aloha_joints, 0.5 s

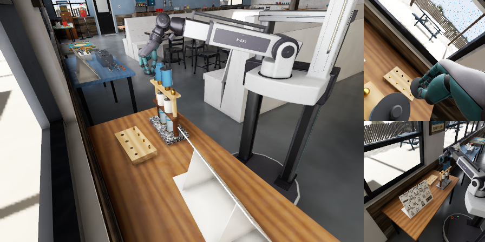R joints 50 103 92 25 -75 -44, 518 -430 395, 1 -1 -100, 99 -12 1, 8, tips 15 36 122, 23 60 122, 6 59 123, -8 28 64, -17 31 56. Torso joints 707. Base. Camera 1076 343 683, -59 -60 -53, -69 72 -4
[0.878, 1.796, 0.092, 0.440, -1.309, -0.764, 0.09, 0.015, 0.036, 0.122, 0.023, 0.060, 0.122, 0.006, 0.059, 0.123, -0.008, 0.028, 0.064, -0.017, 0.031, 0.056, 0.707, 0.000, 0.000, 0.000]

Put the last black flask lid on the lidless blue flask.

[1.048, 1.902, 0.095, 0.490, -1.473, -0.840, 0.00, 0.016, 0.048, 0.118, 0.022, 0.055, 0.122, 0.006, 0.052, 0.120, -0.008, 0.029, 0.064, -0.017, 0.032, 0.058, 0.706, 0.000, 0.000, 0.000]
